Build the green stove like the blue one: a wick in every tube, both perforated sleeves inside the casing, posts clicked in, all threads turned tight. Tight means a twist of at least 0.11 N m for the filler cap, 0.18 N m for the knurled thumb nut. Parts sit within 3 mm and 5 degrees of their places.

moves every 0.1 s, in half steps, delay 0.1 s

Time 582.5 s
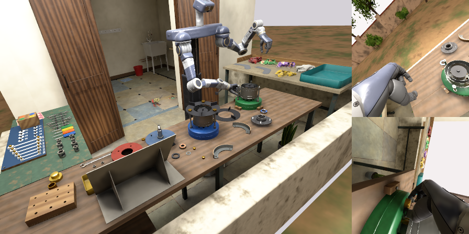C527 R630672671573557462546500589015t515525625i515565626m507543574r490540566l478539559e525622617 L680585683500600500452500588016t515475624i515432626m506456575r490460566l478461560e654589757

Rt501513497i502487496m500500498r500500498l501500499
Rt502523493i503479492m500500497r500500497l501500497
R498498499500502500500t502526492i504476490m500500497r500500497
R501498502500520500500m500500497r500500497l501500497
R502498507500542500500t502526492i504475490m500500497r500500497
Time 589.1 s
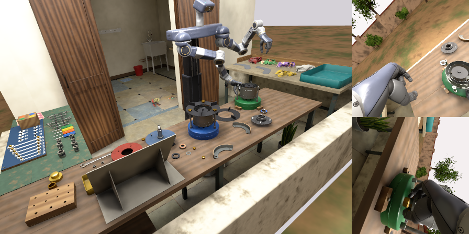C527 R631670674498557418600500498023t515521624i515573625m506544574r490540566l479539559e581585665 L680585683500600500452500588016t515475624i515432626m506456575r490460566l478461560e654589757

R497470528e498506499
R498450524
R499428518
R498414506
R498410493e516442469
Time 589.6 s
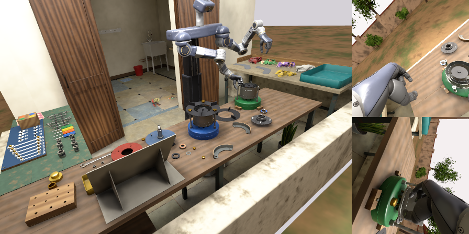C527 R631655680498557418600500498023t515521624i515573625m506544574r490540566l479539559e583579662 L680585683500600500452500588016t515475624i515432626m506456575r490460566l478461560e654589757

R497422489e513446474
R496442493
R497466497
R498486499
hold
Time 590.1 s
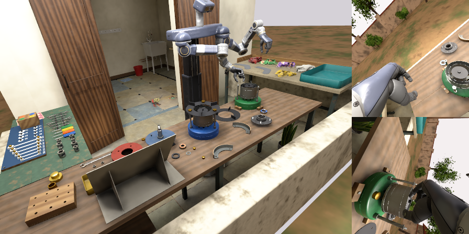C527 R631642678498557418600500498023t515521624i515573625m506544574r490540566l479539559e585570657 L680585682500600500452500588016t515475624i515432626m506456575r490460566l478461560e654589757

hold
hold
hold
R496500501
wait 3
Lt500501500i500498500
Lt500508502i500490502m499502509
Lt500519503i501479502m498490532
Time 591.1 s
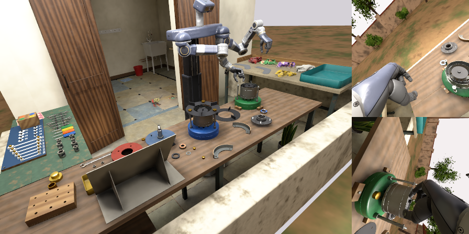C527 R631642678498557418600500498023t515521624i515573625m506544574r490540566l479539559e585570657 L680585683500600500452500588020t515477625i515428626m506457577r490460566l478461560e654589757

Lt500531500i504474500m498460547
Lt501525497i505481498m498438536
Lt500518496i506485496m502452515
Li505491497m503477501
Lt500504499i503496499m502492499
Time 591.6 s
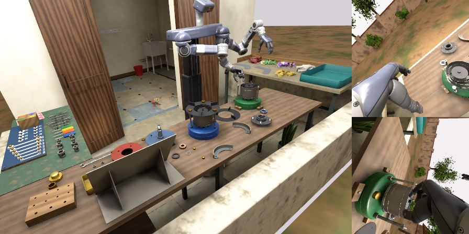C527 R631642678498557418600500498023t515521624i515573625m506544574r490540566l479539559e585570657 L680585683500600500452500588096t515511623i523396624m506397625r490460566l478461560e654589757

Li501500501
Lm500498500
Rt500495501i500506502m500500507 Li500499499
Rt500484502i502517502m499506526 Li500498499
Rt500474500i505525500m498532545
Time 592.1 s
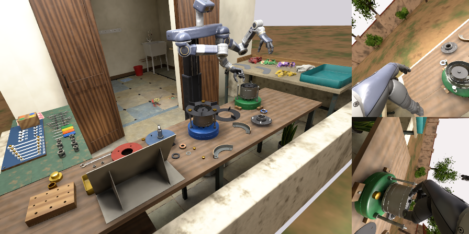C527 R631642678498557418600500498033t515514626i516582627m505543585r490540566l479539559e585570657 L680585683500600500452500588096t515513623i524395624m506394625r490460566l478461560e654589757

Rt500474498i505523498m499556541 Li500501501
Rt500483497i503515497m501550521
Ri504506498m502531503 Li500500501
Rm502513499
hold
